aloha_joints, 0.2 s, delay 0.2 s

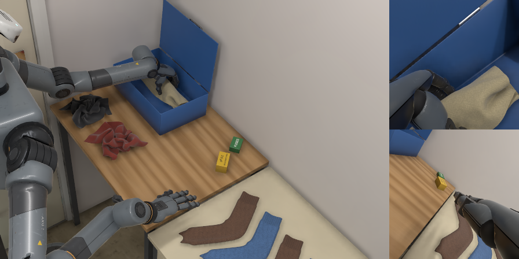R joints -46 66 -3 137 5 -30 52, 392 -327 892, 21 2 -98, 97 13 21, 29, tips 58 103 74, 34 144 95, 6 153 102, -22 144 97. L joints 42 13 -5 48 10 -53 13, 748 272 826, -1 -2 -100, -100 -7 1, 45, tips 17 -16 123, 26 -77 125, 6 -76 125, -15 -78 121. Torso joints 694. Base. Camera -135 -1134 2242, 43 57 -70, 84 -54 7
[0.735, 0.218, -0.083, 0.843, 0.170, -0.919, 0.233, 0.47, 0.017, -0.016, 0.123, 0.026, -0.077, 0.125, 0.006, -0.076, 0.125, -0.015, -0.078, 0.121, -0.796, 1.145, -0.059, 2.384, 0.080, -0.522, 0.900, 0.30, 0.058, 0.103, 0.074, 0.034, 0.144, 0.095, 0.006, 0.153, 0.102, -0.022, 0.144, 0.097, 0.694, 0.000, 0.000, 0.000]

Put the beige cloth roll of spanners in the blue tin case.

[0.741, 0.221, -0.080, 0.852, 0.172, -0.933, 0.232, 0.49, 0.017, -0.015, 0.123, 0.026, -0.077, 0.125, 0.006, -0.083, 0.125, -0.015, -0.078, 0.121, -0.794, 1.145, -0.060, 2.382, 0.081, -0.522, 0.900, 0.30, 0.058, 0.103, 0.074, 0.033, 0.144, 0.095, 0.006, 0.153, 0.102, -0.022, 0.144, 0.097, 0.695, 0.000, 0.000, 0.000]
